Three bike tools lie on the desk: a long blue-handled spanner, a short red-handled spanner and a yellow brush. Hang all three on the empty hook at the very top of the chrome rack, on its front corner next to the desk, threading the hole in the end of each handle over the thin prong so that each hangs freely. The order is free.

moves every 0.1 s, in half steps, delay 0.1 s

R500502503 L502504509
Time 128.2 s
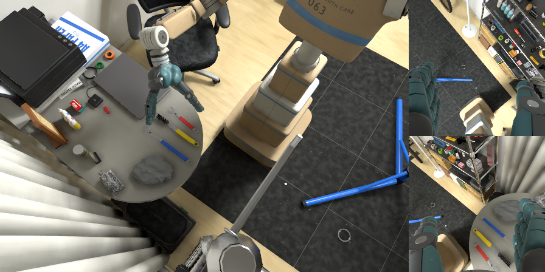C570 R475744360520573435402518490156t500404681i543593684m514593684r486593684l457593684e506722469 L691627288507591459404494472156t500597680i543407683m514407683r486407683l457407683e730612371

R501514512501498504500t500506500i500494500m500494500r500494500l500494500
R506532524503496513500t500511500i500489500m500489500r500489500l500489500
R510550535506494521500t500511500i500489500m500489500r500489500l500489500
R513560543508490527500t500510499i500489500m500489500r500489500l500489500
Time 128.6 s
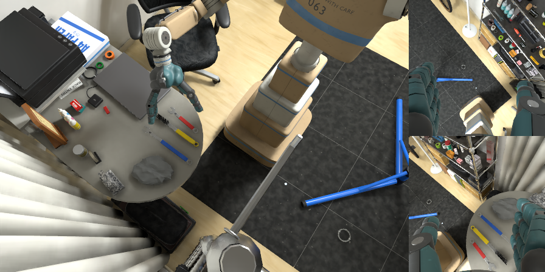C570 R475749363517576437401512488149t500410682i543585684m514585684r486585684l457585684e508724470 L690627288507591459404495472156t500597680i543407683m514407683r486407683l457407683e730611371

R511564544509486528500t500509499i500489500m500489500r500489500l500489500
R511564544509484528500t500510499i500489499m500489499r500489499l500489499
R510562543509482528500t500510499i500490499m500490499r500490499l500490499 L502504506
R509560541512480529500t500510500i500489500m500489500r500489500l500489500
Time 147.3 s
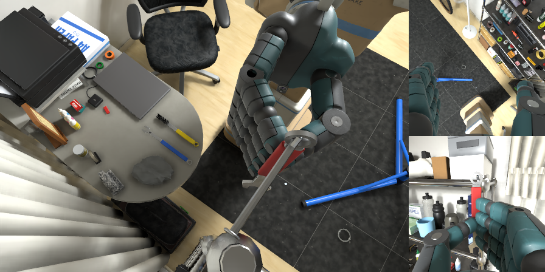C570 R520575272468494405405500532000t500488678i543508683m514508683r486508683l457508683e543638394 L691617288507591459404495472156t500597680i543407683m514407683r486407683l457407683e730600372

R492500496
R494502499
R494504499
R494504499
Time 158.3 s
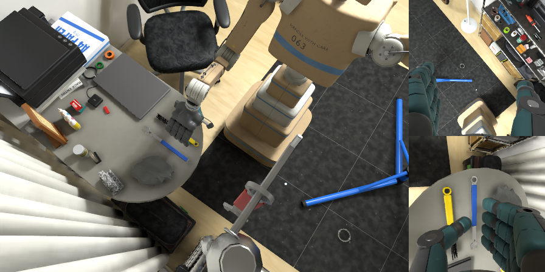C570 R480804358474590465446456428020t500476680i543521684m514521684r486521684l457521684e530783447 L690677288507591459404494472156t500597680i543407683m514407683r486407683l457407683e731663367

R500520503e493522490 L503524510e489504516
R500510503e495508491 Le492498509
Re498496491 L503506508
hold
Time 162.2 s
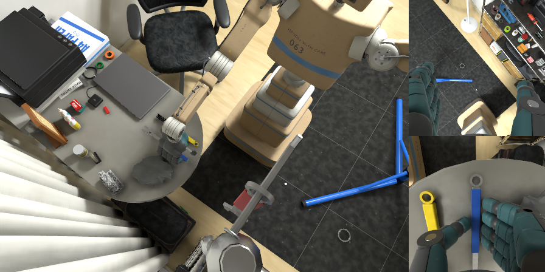C570 R470832347495600494441492420020t500476680i543521684m514521684r486521684l457521684e519760420 L690680288507591459404495472156t500597680i543407683m514407683r486407683l457407683e730668367

hold
hold
Rt500502500i500498500m500498500r500498500l500498500
Rt500505500i500495500m500495500r500495500l500495500
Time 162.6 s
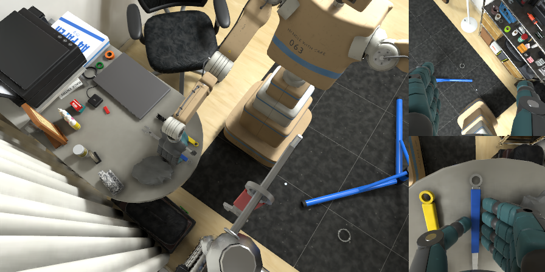C570 R470832347495600494441492420020t500476680i543521684m514521684r486521684l457521684e519760420 L690680288507591459404495472156t500597680i543407683m514407683r486407683l457407683e730668367

hold
Ri500495500m500495500r500495500l500495500
Rt500505500i500495500m500495500r500495500l500495500
Ri500495500m500495500r500495500l500495500
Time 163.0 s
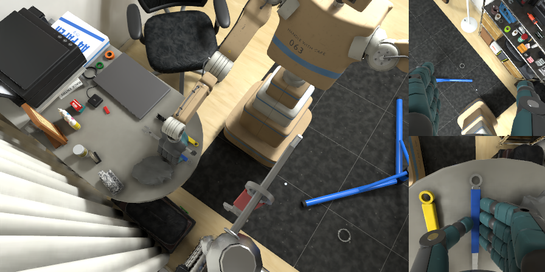C570 R470832347495600494441492420010t500480680i543516684m514516684r486516684l457516684e519760420 L690680288507591459404495472156t500597680i543407683m514407683r486407683l457407683e730668367

Rt500504500i500495500m500495500r500495500l500495500
Rt500505500i500495500m500495500r500495500l500495500
Ri500495500m500495500r500495500l500495500
Rt500505500
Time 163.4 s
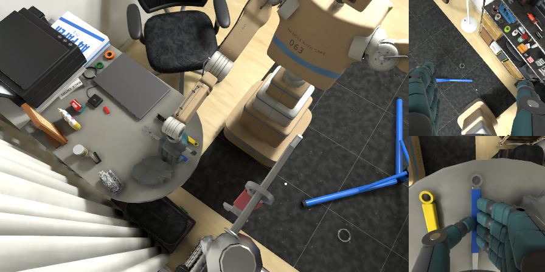C570 R470831347495600494441492420001t500484680i543510684m514510684r486510684l457510684e519760420 L690680288507591459404495472156t500597680i543407683m514407683r486407683l457407683e730668367

Rt500505500
Rt500505498i500498499m500498499r500498499l500498499
Rt500518490i500492496m500492496r500492496l500492496
Rt500530481i500485493m500485493r500485493l500485493
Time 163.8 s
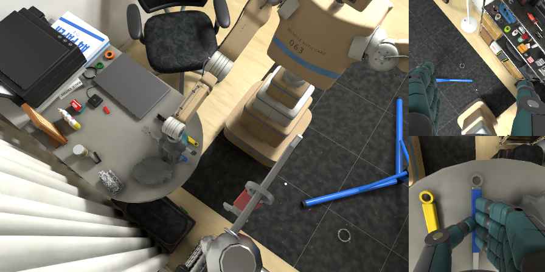C570 R470831347495600494441492420000t500487680i543508684m514508684r486508684l457508684e519760420 L690680288507591459404495472156t500597680i543407683m514407683r486407683l457407683e730668367

Rt500534477i500483492m500483492r500483492l500483492
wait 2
R502490506
R502476506497500500500
R501458504491500505500
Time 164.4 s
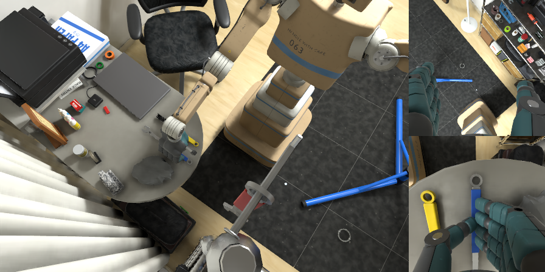C570 R470830347495600494441492420000t500488679i543507683m514507683r486507683l457507683e519761420 L690680288507591459404495472156t500597680i543407683m514407683r486407683l457407683e730668367

R502448506487502510500
R505446509483502513500
R505446509478500517500
R506448511476500518500
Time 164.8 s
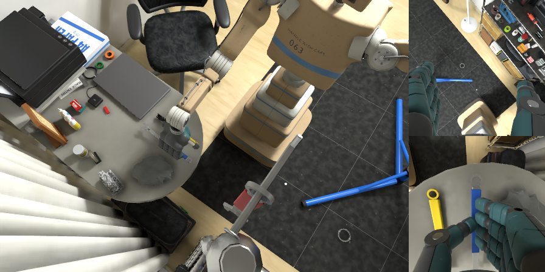C570 R471819348487598483441478422000t500488679i543507683m514507683r486507683l457507683e520770428 L690680288507591459404495472156t500597680i543407683m514407683r486407683l457407683e730668367

R506450511476500518500
R506456511479500516500
R505464509484500512500
R502478506490500507500
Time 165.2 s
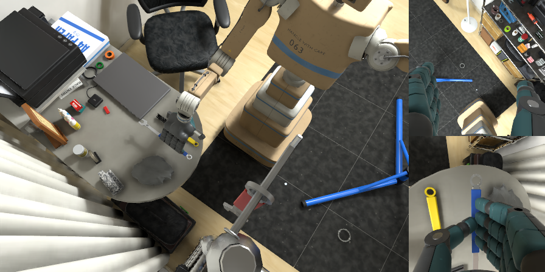C570 R472808349475591467446458427000t500488679i543507683m514507683r486507683l457507683e524781439 L690680288507591459404495472156t500597680i543407683m514407683r486407683l457407683e730668367

hold
hold
hold
hold
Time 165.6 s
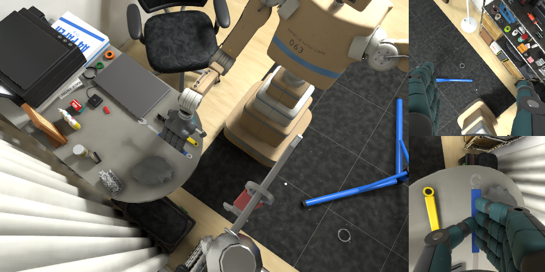C570 R472807349473589464446455428000t500488679i543507683m514507683r486507683l457507683e525782441 L690680288507591459404495472156t500597680i543407683m514407683r486407683l457407683e730668367

R498500504
R497500502
hold
hold
hold
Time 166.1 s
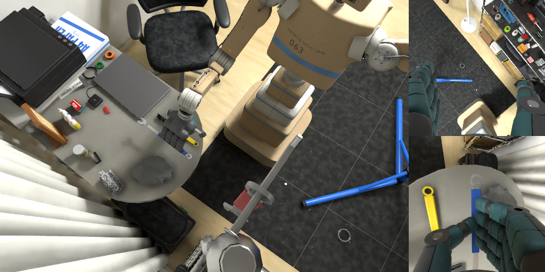C570 R472807349473589464446455428000t500488679i543507683m514507683r486507683l457507683e525782440 L690680288507591459404495472156t500597680i543407683m514407683r486407683l457407683e730668367

R500498503 L503502508
R500492503e498484491 L503496508e495476509
R500482503e498474491 L502486509e495466509
R500472503e500464493 L503474510e494454512
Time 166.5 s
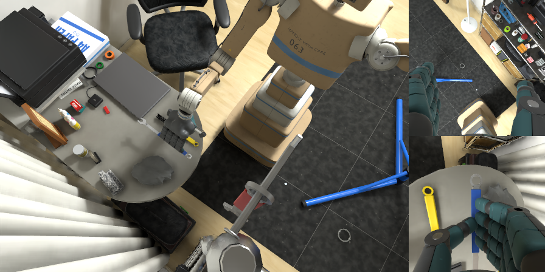C570 R472805349473589464446455428000t500488679i543507683m514507683r486507683l457507683e525781440 L690679288507591459404495472156t500597680i543407683m514407683r486407683l457407683e730667368

R502464503e500456493 L505468509e493444513
R501456502e498450491 L503460508e491434517
R500450503e495446491 L502454506e484422522
R500448503e495446491 L502452506e483422523
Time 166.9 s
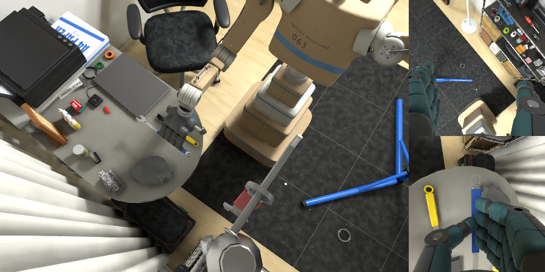C570 R472797349473589464446455428000t500488679i543507683m514507683r486507683l457507683e525774440 L691670288507591459404495472156t500597680i543407683m514407683r486407683l457407683e730658369

R500454503e495448491 L502456509e487434515
R500460503e498450491 L500462507e492442509
R500458503e498450491 L502460506e490440510
R500458503e498450494 L502462506e490442507
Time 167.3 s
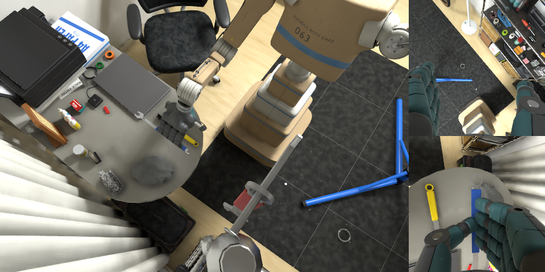C570 R472786349473589464446455428000t500488679i543507683m514507683r486507683l457507683e525764440 L690660288507591459404495472156t500597680i543407683m514407683r486407683l457407683e729646372

R501458504e498450494 L503460508e490442507
R501458504e498450491 L503460508e490442507
R500456503e498450491 L500458507e487438510
R500456503e497448490 L500458507e487438510
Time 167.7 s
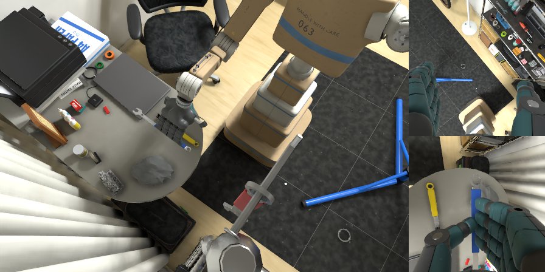C570 R472777349473589464446455428000t500488679i543507683m514507683r486507683l457507683e525754440 L691651288507591459404495472156t500597680i543407683m514407683r486407683l457407683e729636372

R500458503e498450491 L502462506e489442506
R500460503e498450491 L502462506e489444506
R500458503e497450492 L502460506e489442506
R500456503e497448492 L502458509e489442506
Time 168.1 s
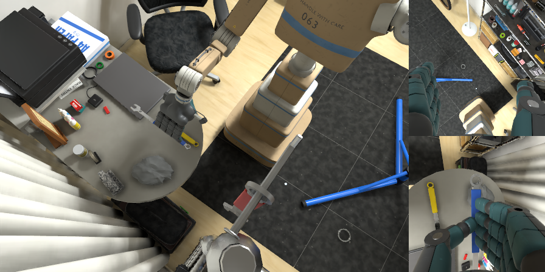C570 R472768349473589464446455428000t500488679i543507683m514507683r486507683l457507683e525745440 L690641288507591459404495472156t500597680i543407683m514407683r486407683l457407683e729626373

R501458504e497450492 L502460509e491444505
R501458504e498450491 L502460509e488442507
R501458504e498450491 L503462508e489442506
R500458503e497450490 L503462508e489444506
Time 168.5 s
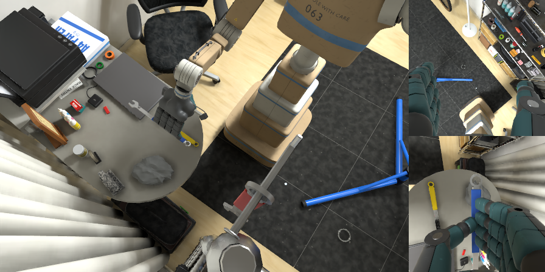C570 R472758349473589464446455428000t500488679i543507683m514507683r486507683l457507683e525735440 L690632288507591459404495472156t500597680i543407683m514407683r486407683l457407683e729616373

R500460503e497452490 L500464507e489446506
R500460503e497452490 L500464507e489444506
R500460503e498450491 L502462509e489444506
R500462503e498450491 L503464508e492448503
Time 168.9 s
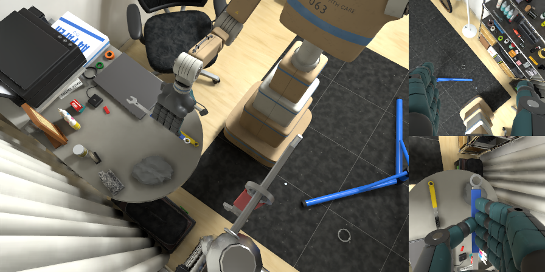C570 R472749349473589464446455428000t500488679i543507683m514507683r486507683l457507683e525726440 L690623288507591459404495472156t500597680i543407683m514407683r486407683l457407683e729607373

R501468504e500454493 L503470508e498456497
R501478504e500462493 L503480508e498466497
R501488504e500476493 L502490509e494472502
hold
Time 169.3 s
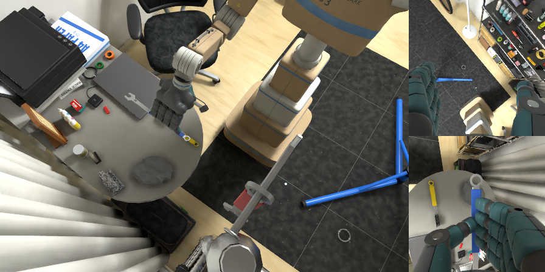C570 R472744349473589464446455428000t500488679i543507683m514507683r486507683l457507683e526718441 L691617288507591459404494472156t500597680i543407683m514407683r486407683l457407683e730601372

L502502509
hold
hold
hold
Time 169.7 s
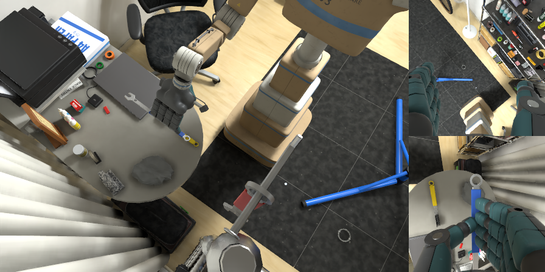C570 R472743349473589464446455428000t500488679i543507683m514507683r486507683l457507683e526718441 L690617288507591459404495472156t500597680i543407683m514407683r486407683l457407683e730600372

R506470495494498502500
R515438486488498504500 L503504508
R521414481482502503500
R526406478478508501500
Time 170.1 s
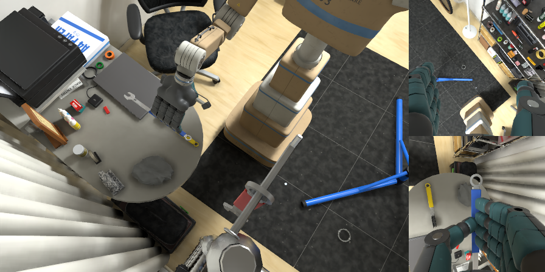C570 R474735347472587459448450431000t500488679i543507683m514507683r486507683l457507683e526717440 L690617288507591459404495472156t500597680i543407683m514407683r486407683l457407683e730600372

R526402475476510501500
R525402473475512497500
R525402473474514495500
R524402476474514495500
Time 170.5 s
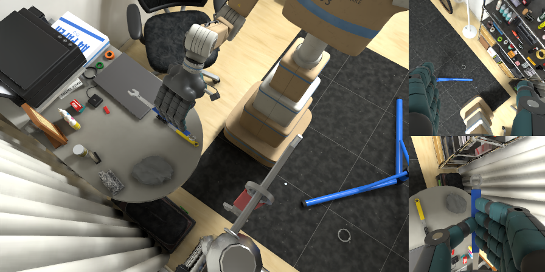C570 R480713340468578446442439446000t500488679i543507683m514507683r486507683l457507683e525715437 L691617288507591459404495472156t500597680i543407683m514407683r486407683l457407683e730600372

R526404475472514494500
R526402475471514492500
R528402474471514489500
R528404474471514489500
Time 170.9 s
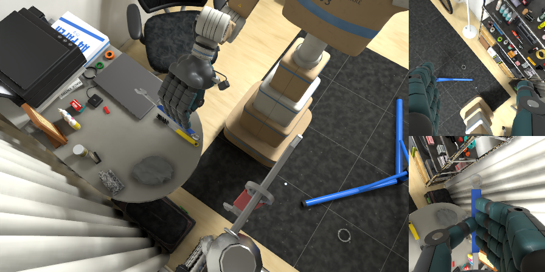C570 R485692334466568435434433466000t500488679i543507683m514507683r486507683l457507683e525710431 L690617288507591459404495472156t500597680i543407683m514407683r486407683l457407683e730600372

R528404474471514489500
R528404474470514488500
R528404474469514486500
R528404474469512486500
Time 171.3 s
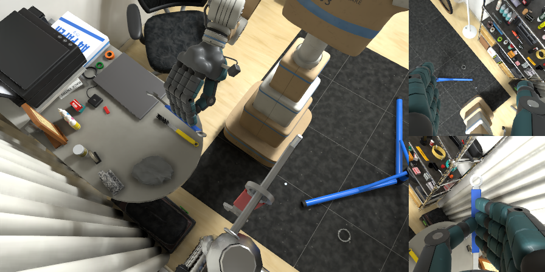C570 R491671327464556425425435488000t500488679i543507683m514507683r486507683l457507683e525704424 L690617288507591459404495472156t500597680i543407683m514407683r486407683l457407683e730600372

R529404472468510484500
R529404472468510484500
R529406472469510483500
R531406471469508483500
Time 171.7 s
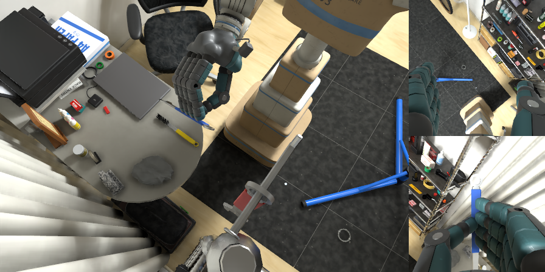C570 R498650320463541417417445509000t500488679i543507683m514507683r486507683l457507683e526696417 L690617288507591459404495472156t500597680i543407683m514407683r486407683l457407683e730600372

R534406472469506483500
R534408472469506483500
R532408470469506483500
R534408469471504482500
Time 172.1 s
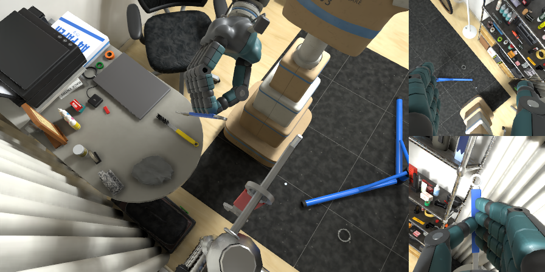C570 R505629312464527411411460524000t500488679i543507683m514507683r486507683l457507683e529687409 L690617288507591459404495472156t500597680i543407683m514407683r486407683l457407683e730600372

R535408470474504482500
R537408469477504483500
R537408469479504483500
R537406469479504483500
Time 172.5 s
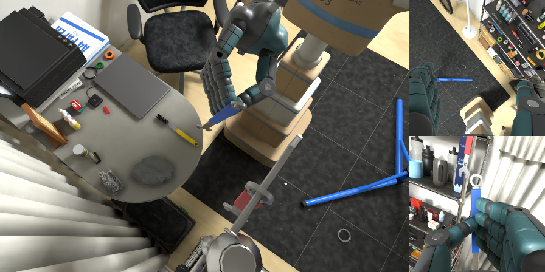C570 R512611305464517408408476532000t500488679i543507683m514507683r486507683l457507683e533676402 L690617288507591459404495472156t500597680i543407683m514407683r486407683l457407683e730600372

R536408468479504486500
R534410466479502486500
R528412458480500487500
R521416449483500491500
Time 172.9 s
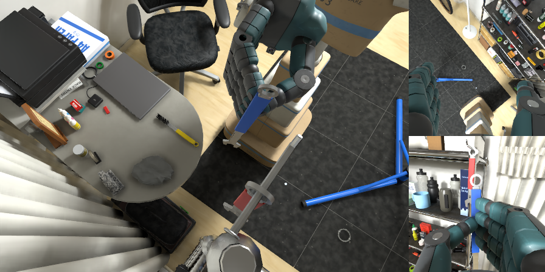C570 R520589295463506407407494537000t500488679i543507683m514507683r486507683l457507683e538660396 L691617288507591459404495472156t500597680i543407683m514407683r486407683l457407683e730600372

R510432441489500496500
R504446439493500500500
R495464448
R492478463
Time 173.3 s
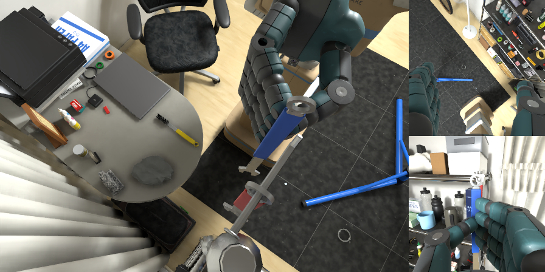C570 R523574280463501407407500537000t500488679i543507683m514507683r486507683l457507683e542642394 L691617288507591459404495472156t500597680i543407683m514407683r486407683l457407683e730600372

R493492485
R497500502497500500500
hold
hold
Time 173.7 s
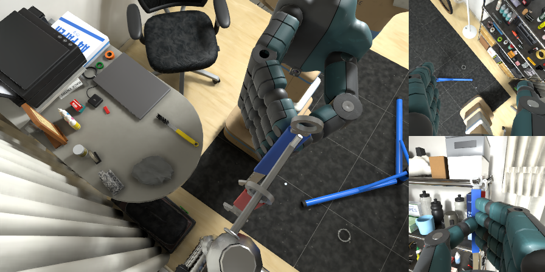C570 R522572276463500407407500537000t500488679i543507683m514507683r486507683l457507683e544635394 L690617288507591459404495472156t500597680i543407683m514407683r486407683l457407683e730600372

hold
R498504501
R499506498
R496506498
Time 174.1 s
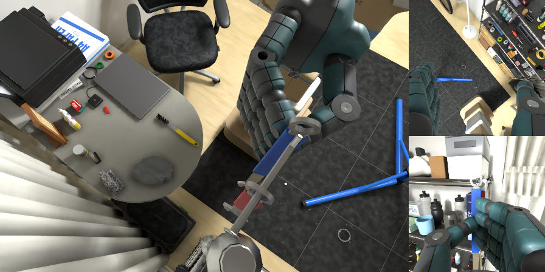C570 R522573276463500407407500537000t500488679i543507683m514507683r486507683l457507683e544635394 L691617288507591459404495472156t500597680i543407683m514407683r486407683l457407683e730600372

R494504499
R493500500
R492502499
R493500498
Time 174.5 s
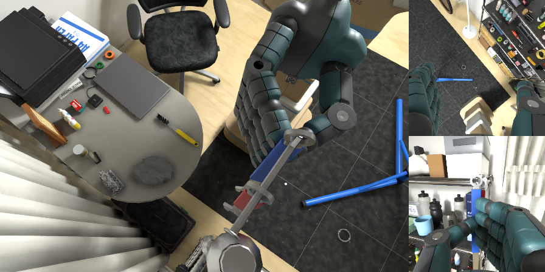C570 R521573274463500407407500537000t500488679i543507683m514507683r486507683l457507683e545634394 L691617288507591459404495472156t500597680i543407683m514407683r486407683l457407683e730600372

R493502498
R494500499
R494502499
R493502500
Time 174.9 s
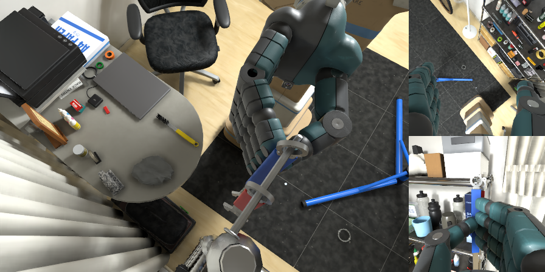C570 R519573271463500407407500537000t500488679i543507683m514507683r486507683l457507683e545632394 L691617288507591459404495472156t500597680i543407683m514407683r486407683l457407683e730600372

R493506500
R493506500
R493506500
R493504500
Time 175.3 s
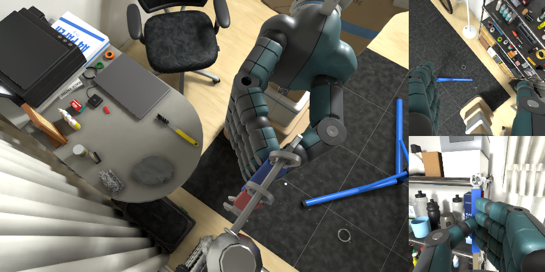C570 R517574270463500407407500537000t500488679i543507683m514507683r486507683l457507683e545630395 L690617288507591459404495472156t500597680i543407683m514407683r486407683l457407683e730600372

R494502499
R496500501
R496502501
R494502502
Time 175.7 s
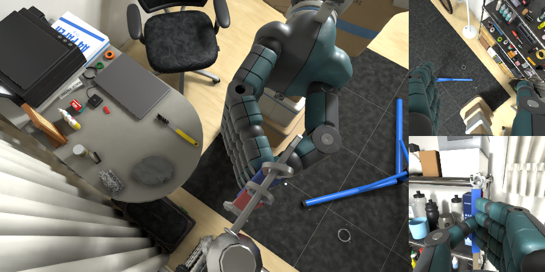C570 R516574267463500407407500537000t500488679i543507683m514507683r486507683l457507683e546628395 L691617288507591459404495472156t500597680i543407683m514407683r486407683l457407683e730600372

R494504502
R494506502
R496508505
R500508510
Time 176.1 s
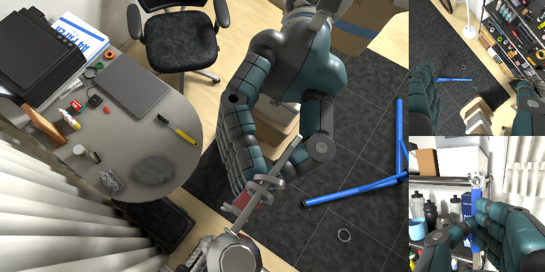C570 R514575265463500407407500537000t500488679i543507683m514507683r486507683l457507683e547624396 L690617288507591459404495472156t500597680i543407683m514407683r486407683l457407683e730600372

R501510512
hold
hold
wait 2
Rt500530482i500486493m500486493r500486493l500486493
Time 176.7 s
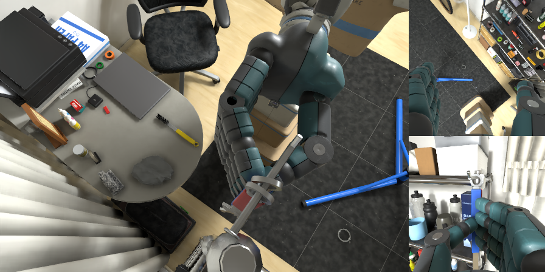C570 R514576265463500407407500537000t500488679i543507683m514507683r486507683l457507683e547625395 L691617288507591459404495472156t500597680i543407683m514407683r486407683l457407683e730600372

Rt500514492i500497497m500497497r500497497l500497497
Rt500496499i500507499m500507499r500507499l500507499
Rt500490501i500511500m500511500r500511500l500511500
Rt500487503i500511501m500511501r500511501l500511501
Rt500490503i500507501m500507501r500507501l500507501
Ri500502500m500502500r500502500l500502500
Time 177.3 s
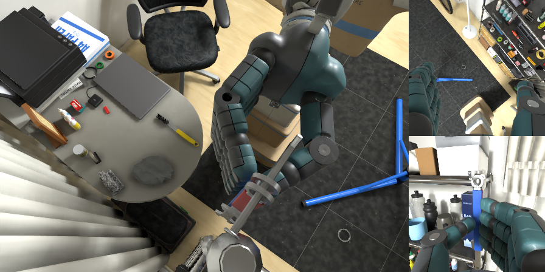C570 R514576265463500407407500537010t500482679i543518683m514518683r486518683l457518683e547625395 L691617288507591459404495472156t500597680i543407683m514407683r486407683l457407683e730600372

Rt500498500
hold
hold
hold
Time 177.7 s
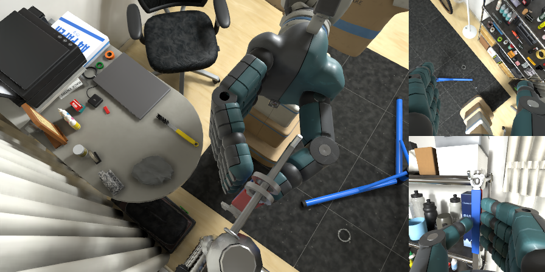C570 R514576265463500407407500537014t500479680i543518683m514518683r486518683l457518683e547625395 L690617288507591459404495472156t500597680i543407683m514407683r486407683l457407683e730600372

hold
hold
hold
hold
